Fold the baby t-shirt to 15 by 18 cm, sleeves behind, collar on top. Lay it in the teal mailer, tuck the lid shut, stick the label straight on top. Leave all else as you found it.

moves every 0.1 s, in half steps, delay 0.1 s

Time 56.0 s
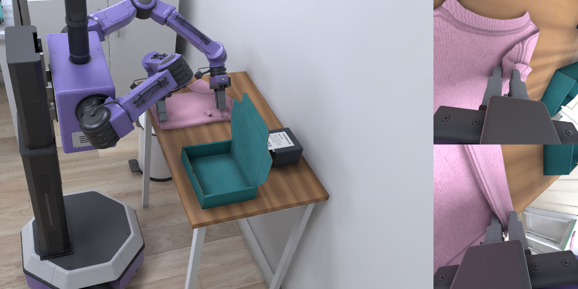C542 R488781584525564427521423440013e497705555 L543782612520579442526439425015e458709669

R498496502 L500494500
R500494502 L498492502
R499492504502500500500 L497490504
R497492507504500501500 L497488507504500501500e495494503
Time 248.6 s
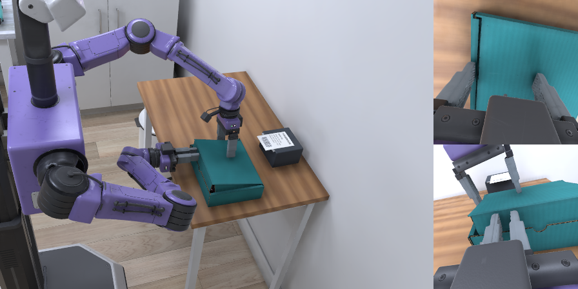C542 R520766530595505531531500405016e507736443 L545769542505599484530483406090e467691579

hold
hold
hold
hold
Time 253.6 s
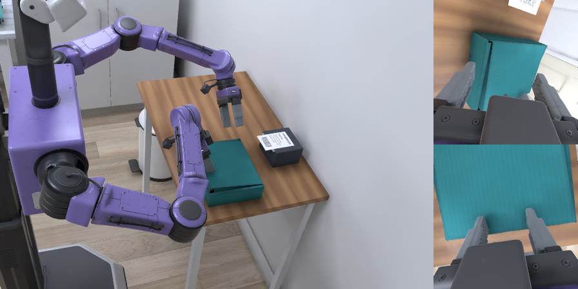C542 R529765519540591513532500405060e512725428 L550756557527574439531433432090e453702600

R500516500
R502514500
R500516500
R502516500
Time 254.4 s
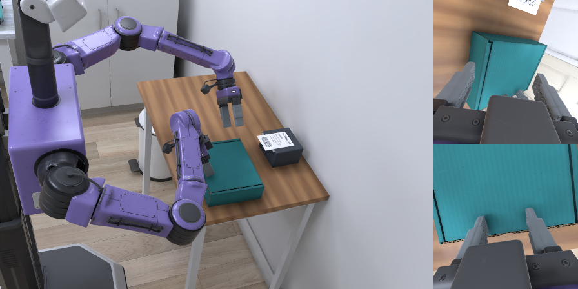C542 R529770519540591513532500405060e511728428 L550756557527574439531433432090e453702600

hold
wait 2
R500496500
R500482500
R500468500499500504500
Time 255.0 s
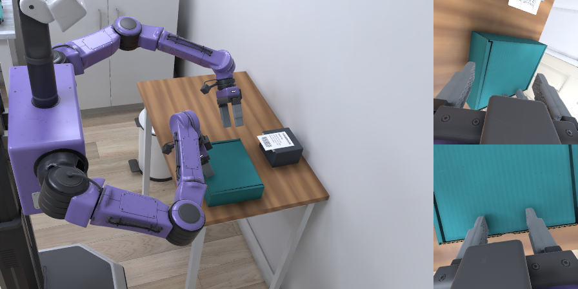C542 R529770519540590513531500405060e511728428 L550756557527574439531433432090e453702600

R500456498499500506500e505478505
R503450496496500511500e505476505
R508448491495500515500
R514448488494500519500
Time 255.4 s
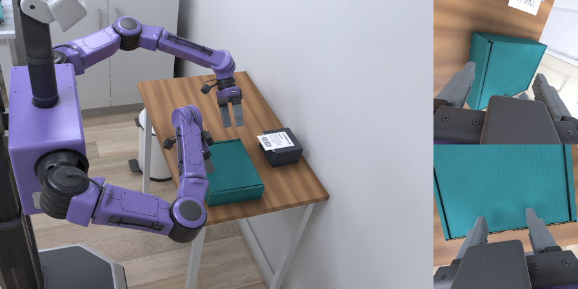C542 R529764519537592512532500405060e512724429 L550756557527574439530433432090e453702600

R523450484494500521500
R530452479492500521500
R537454477492500521500e504470499
R542458473492500521500e504476503
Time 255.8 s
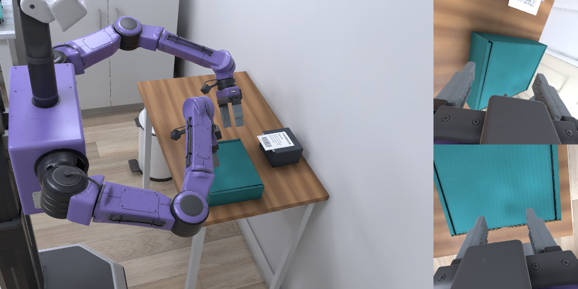C542 R533756516527596509532500405060e513718429 L550756557527574439531433432090e453702600

R544462474494500519500
R544468474495500517500
R539474475495500513500
R528482481496500509500
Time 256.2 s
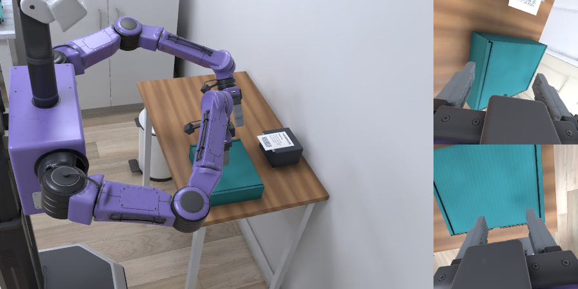C542 R540750512517598506532500405060e514715429 L550756557527574439531433432090e453702600

hold
hold
hold
hold
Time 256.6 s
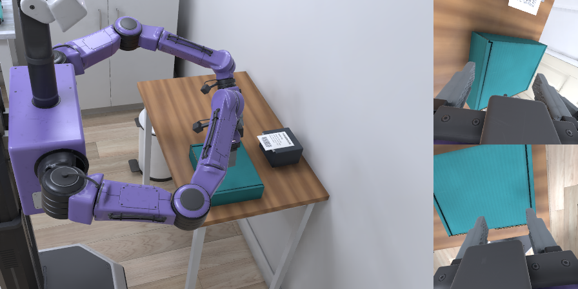C542 R543749510513599504532500405060e514714429 L550756557527574439531433432090e453702600

B501500500
B510500500
B525500500
B538500500
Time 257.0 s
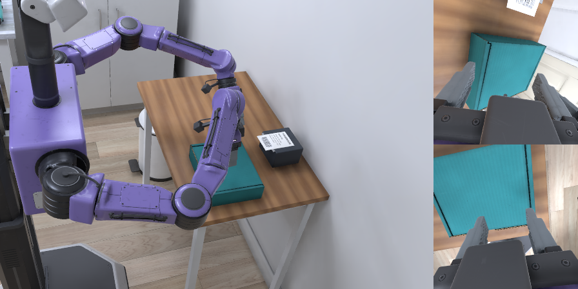C542 R544748511514599504532500405060e515714429 L552755557527574439530433432090e454702600

B543500500
B538500500
B523500500
hold
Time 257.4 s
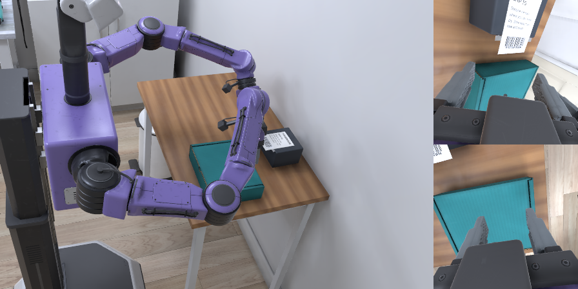C542 R563750516513599504531500405060e532714435 L570757563526574439531433432090e472702606

hold
hold
hold
hold
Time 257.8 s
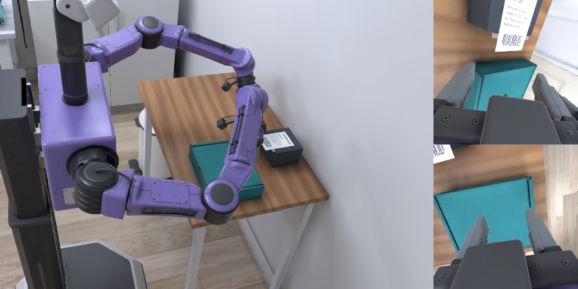C542 R560748516514599504532500405060e532714435 L568755562527574439530433432090e471702606

hold
hold
hold
R498498500
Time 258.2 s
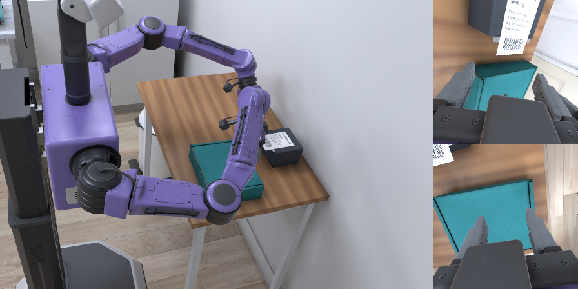C542 R561749516514599504532500405060e532714435 L569756562527574439530433432090e472702606

hold
hold
hold
hold
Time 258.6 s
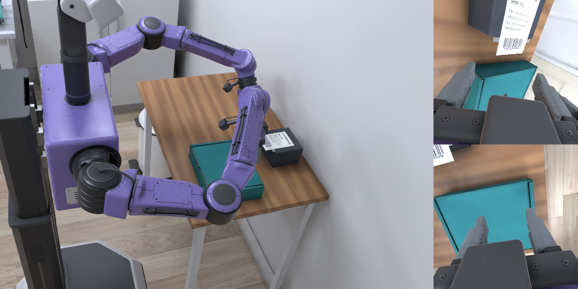C542 R561749516513599504531500405060e532714435 L569756562527574439531433432090e471702606

L500504502494500497493
L503508505487500493500
L504514509480498490493
L504514511476498489500
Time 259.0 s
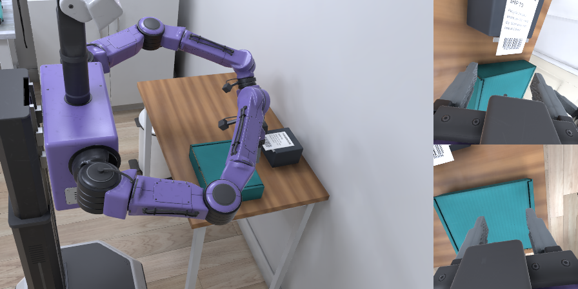C542 R561749516514599504532500405060e532714435 L569757563528572436529430435075e471703606

L504516511472498487493
L506518511470498486500
L506520509467498483493
L507520507465498483500
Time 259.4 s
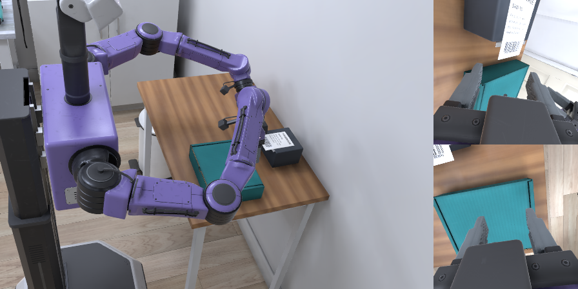C542 R561749516514599504532500405060e532714435 L570760565534557425524418448062e469712608

L507520507463498483493
L507520503463498483500
L508520501463498483493
L508520500465498483500
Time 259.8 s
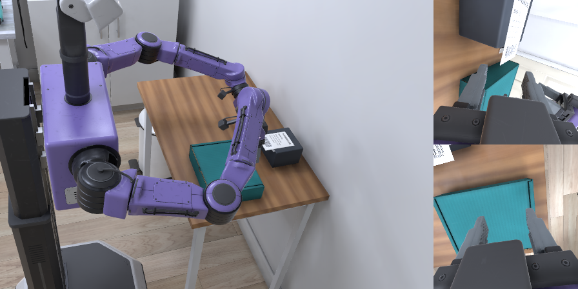C542 R561749516514599504532500405060e532714435 L571763565539538416516408466048e468721607

L508520501465498483493
L506520501467498483500
L507518497468500484493
L505516497470500484500
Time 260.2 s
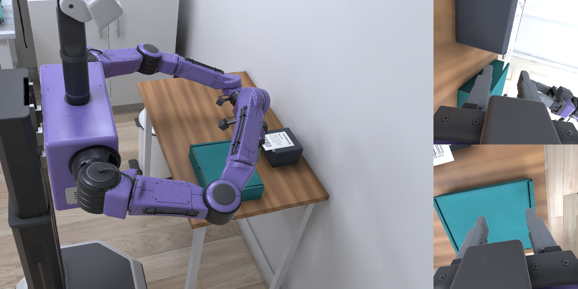C542 R561749516514599504531500405060e532714435 L572766565542519411508402483034e470730603

L505514495472500487493
L505514495476500489500
L503510496483500493493
L502504498
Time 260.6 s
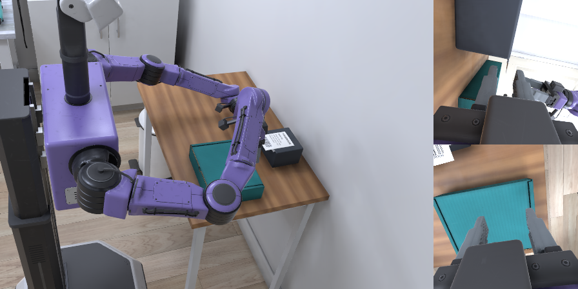C542 R561749516514599504531500405060e532714435 L573768565542504410502400497020e473736597

hold
hold
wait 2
L503500494
L504500491
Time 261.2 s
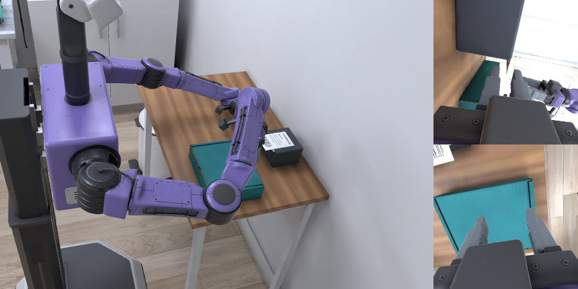C542 R561749516514599504532500405060e532714435 L573768565543502410501400498020e474737596

L507500485
L508498481498500500500
L510498478
L511498476
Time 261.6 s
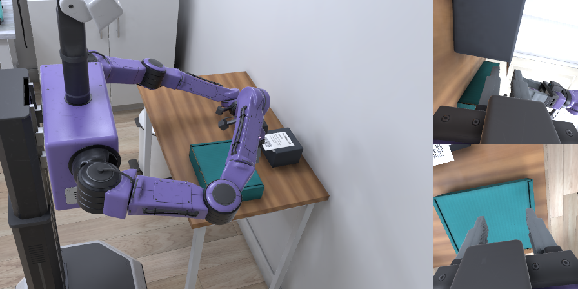C542 R561749516514599504532500405060e532714435 L574768562543502409501400499020e475737595

L513498476
L510498478
L510500481498500498500
L507500483
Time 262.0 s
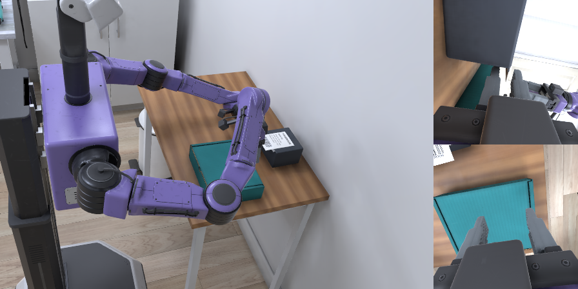C542 R561749516514599504531500405060e532714435 L576768559543501409501400499020e476737593

L506500489
hold
hold
hold
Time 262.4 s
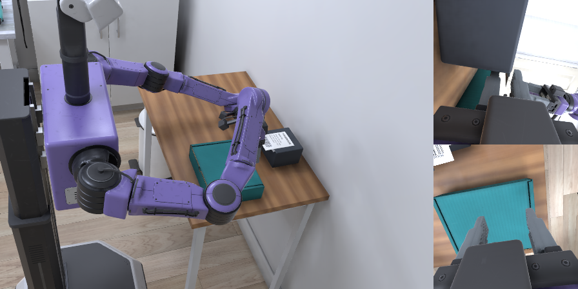C542 R561749516514599504532500405060e532714435 L577768557542500409500400500020e477737592

L500500500500500500480
hold
hold
hold
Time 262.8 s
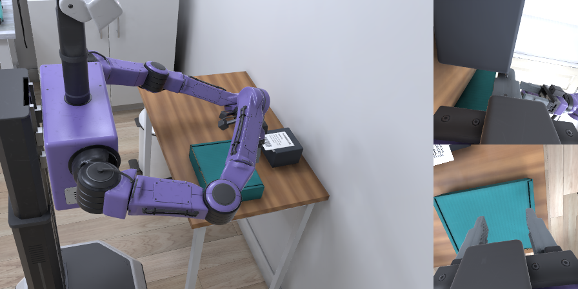C542 R561749516514599504532500405060e532714435 L577767557542499409499400500000e477737591

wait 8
L498504498
L498502498
L496500497
L494498497
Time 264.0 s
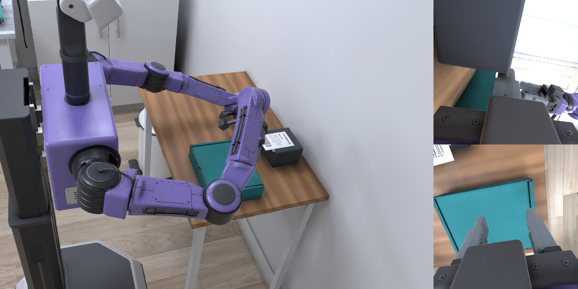C542 R561749516514599504532500405060e532714435 L577767557543499409499400500000e477737592

L493496497
L489496496
L487494495
L486494497
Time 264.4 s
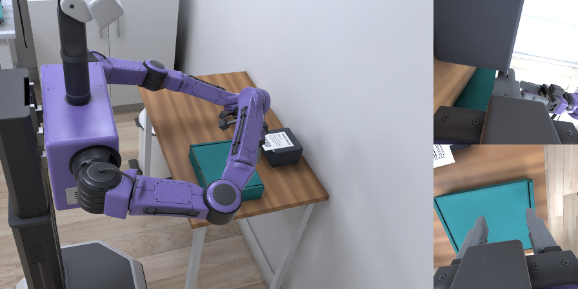C542 R561749516514599504531500405060e532714435 L576767556542500409500400500000e475737595

L488494498
L489492496
L489490496e480502519
L487490493
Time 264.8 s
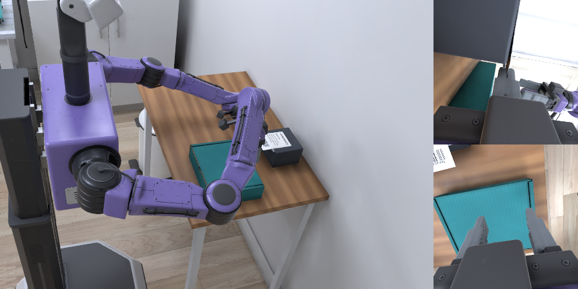C542 R561749516513599504532500405060e532714435 L574766556543500409500400500000e472736598

L487490495
L489490496
L490492498
hold
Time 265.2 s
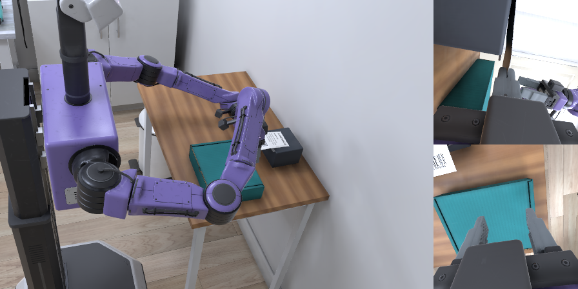C542 R561749516513599504532500405060e532714435 L572764555543500410500400500000e470736600

hold
L498500500
hold
hold
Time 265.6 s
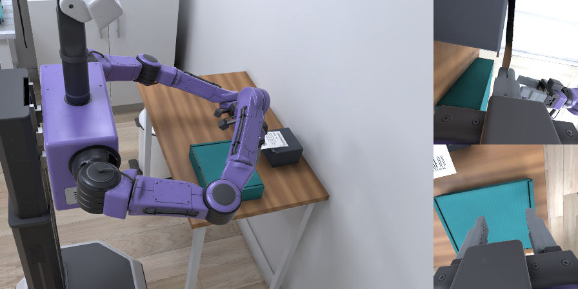C542 R561749516514599504532500405060e532714435 L572764555542500409500400500000e469736601

hold
R497500504500500500493 L493490497
R497502506 L485482493
R496502509500500502493 L476474489
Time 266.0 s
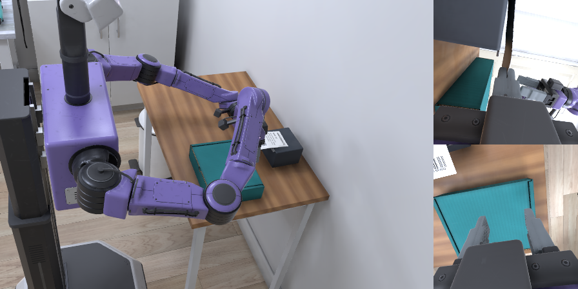C542 R561749516513599504532500405053e532714435 L571763555543500410500400500000e468736602

R495502513500500502493 L470472486
R493502515 L465478483500502500500
R493504515 L463486481
R493504515 L457492478
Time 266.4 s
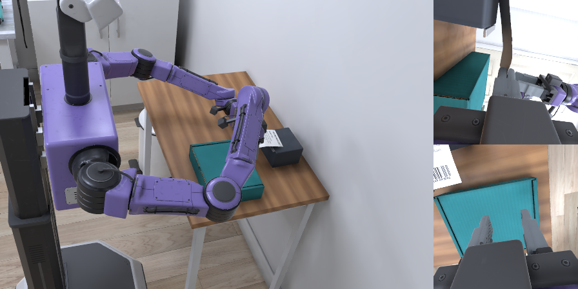C542 R560749518513599504532500405046e532713437 L566759553542500409500400500000e463734607

R493504515500500502500 L454496475500502500500
R493504517 L450498474
R492504519 L446500471500502500500
R492504519500500502500 L445500469
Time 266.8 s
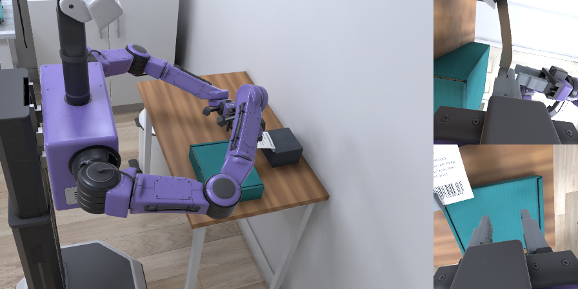C542 R559750521512599504531500405046e532713439 L559759549542500409500400500000e457733611

R492504519e498504520 L443500467
R490504520500500502500e497508524 L442500464500502500500
R490504519e498506522 L442500464500504500500
R492504519500500502500 L444498465
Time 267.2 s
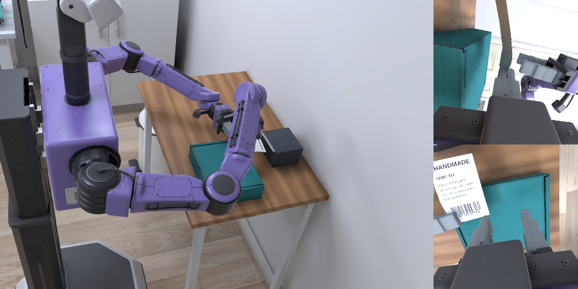C542 R558751524511599503531500405046e532714443 L550759543541500409500400500000e450733615

R492504519 L445500467
R492504519500500502500 L447502468
R492504519 L447504468500502500500e466504510
R492502519 L451504468502502500500
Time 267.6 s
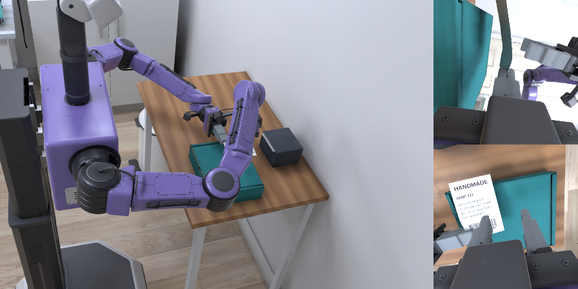C542 R557751527510599503531500405046e531713445 L541759538540500408500400500000e445732617

R493504517500500502500 L453504469
R493502515 L459504472502502500500
R493504513 L460506474
R493502513 L466508477
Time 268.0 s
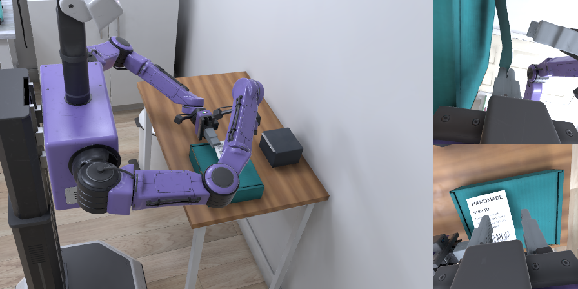C542 R556752530509600503531500405046e531713448 L535760534540501408500400499000e441732618

R496502511 L467506480
L479504484
hold
hold
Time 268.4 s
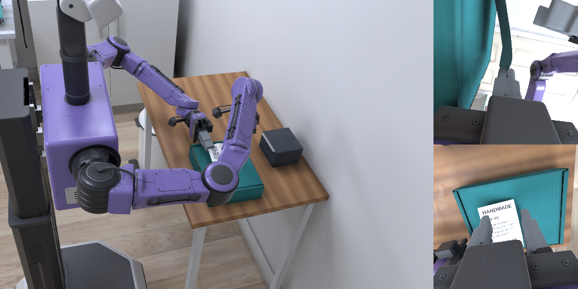C542 R555752531509600503531500405046e531713449 L531761531539501408500400499000e439732618

hold
L498500500
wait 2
L503500496
L505500495
L507500493
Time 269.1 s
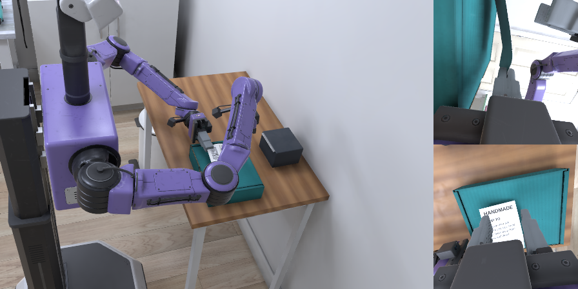C542 R555752531509600503531500405046e531713449 L530761531539501408500400499000e439732618

L507500493
L505504495
L503508496
L498512500
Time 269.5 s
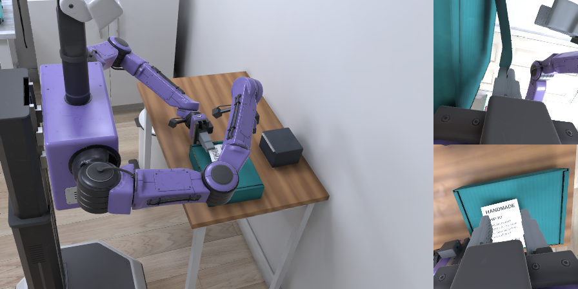C542 R555752531509600503531500405046e531713449 L531761530539501408500400499000e440733618

L498514500
L496516501
L498514502
L498514502
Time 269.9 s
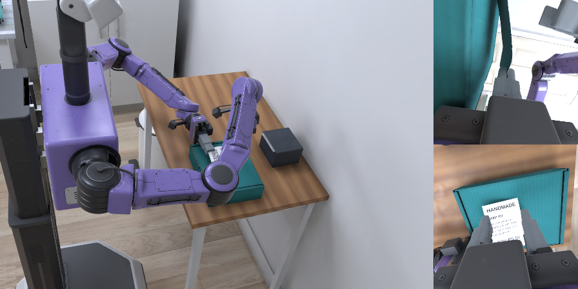C542 R555752531509600503531500405046e531713449 L531763530539501408500400499000e440734618

L498512502
L496512501
L496510501
hold
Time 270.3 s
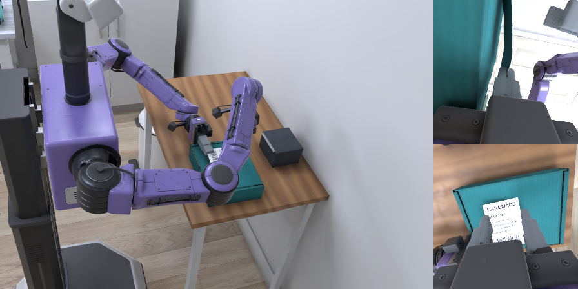C542 R555752531509600503531500405046e531713449 L531765530539501408500400499000e440735617

L500504500
hold
hold
hold
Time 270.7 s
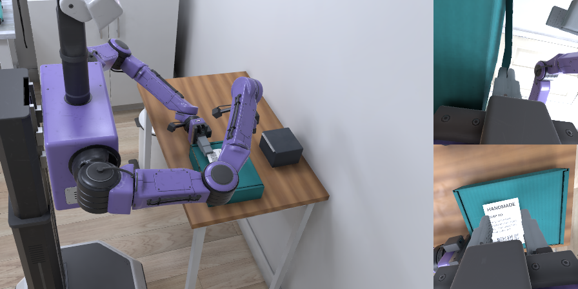C542 R555752531509600503531500405046e531713449 L531766530539501408500400499000e440735617

R498510502500500502500
R496520501499500504500e499516508
R495532503497500506500
R495538503497500506500
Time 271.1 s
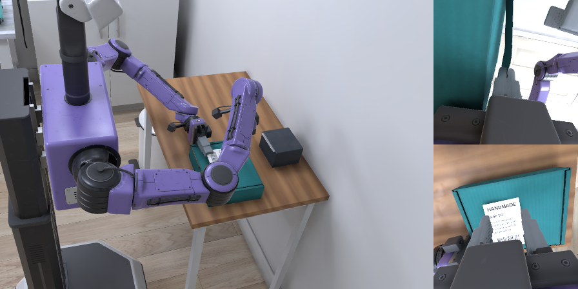C542 R555755531507600502531500405046e530715450 L531766530539501408500400499000e440735617

R495544505497500506500
R493546505499500508500
R493548505499500508500e494528509
R493544505499500508500
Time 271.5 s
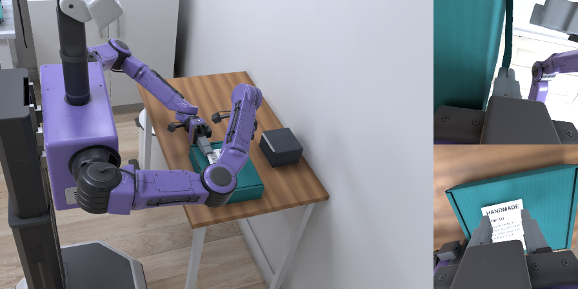C542 R554761532503600501532500405046e530718451 L531766530539501408500400499000e440735617

R495542505
R495536505499500504500
R496528501
R498522500500500502500
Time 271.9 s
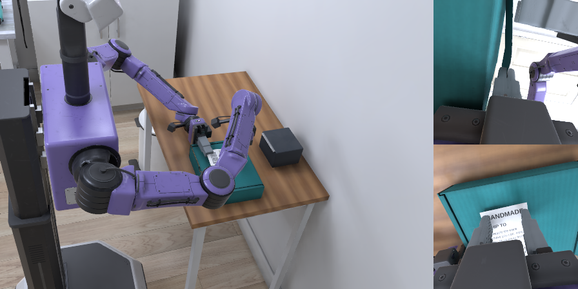C542 R553768533501600500532500405046e529721452 L531766530539501408500400499000e440735617

R500516500
R500514500
R500512500
R500512500
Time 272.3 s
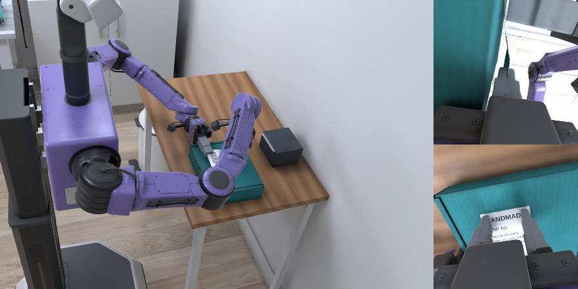C542 R553770533500600500531500405046e529722453 L531766530539501408500400499000e440735617

R500510500
R500508500
R500506500
hold
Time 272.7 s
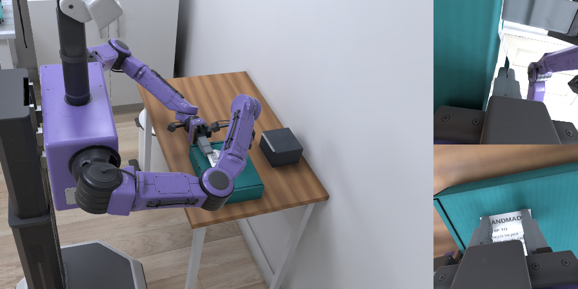C542 R553771533500600500531500405046e529722453 L531766530539501408500400499000e440735617

R500506500
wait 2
L500498500500502500513
L500496500
L502494502
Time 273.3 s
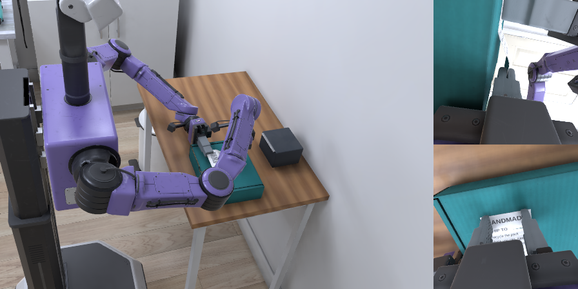C542 R553771533500600500531500405046e529722453 L530766530539501408500400499013e440735617

L502494502
L501494506
L498496510
L494498521
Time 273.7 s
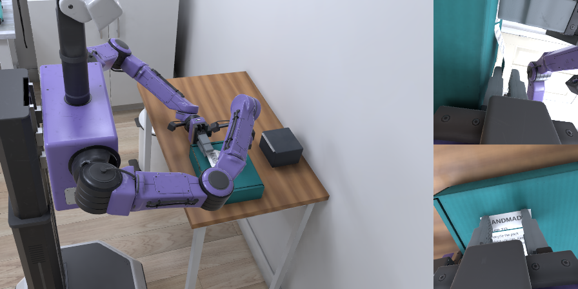C542 R553771533501600500531500405046e529722453 L531765530539502408500400499013e440734618

L492498533
L488498542
L485496548502498500500
L482492554507496503500
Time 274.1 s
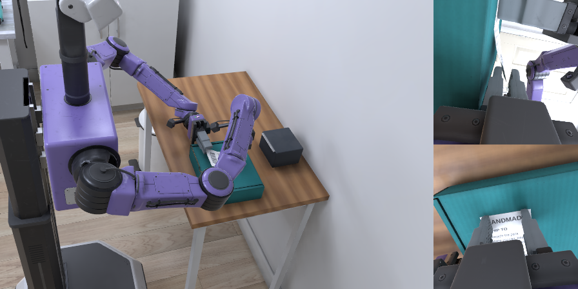C542 R553771533501600500531500405046e529722453 L529765535539502408501400498013e437732619

L479484557511496506500
L477476557517494507500
L475470554519494510500
L476466550520494510500
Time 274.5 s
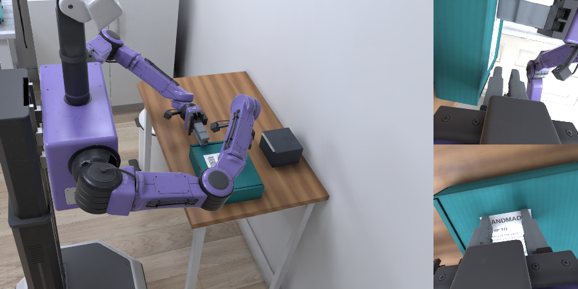C542 R553771533501600500531500405046e529722453 L526762544541509409503400492013e429725622

L479466547522494510500
R500506500 L482466543522494510500
L482468539522494512500
L483468535522494512500
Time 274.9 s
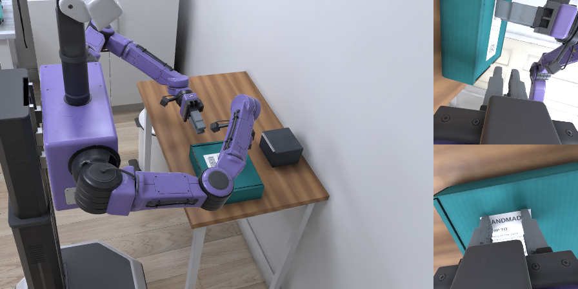C542 R553771533501600500531500405046e529722453 L522757551544522413510402481013e422717624

L484470530520494512500
L487470524520496510500
L490472520519496510500
L493474517517496509500
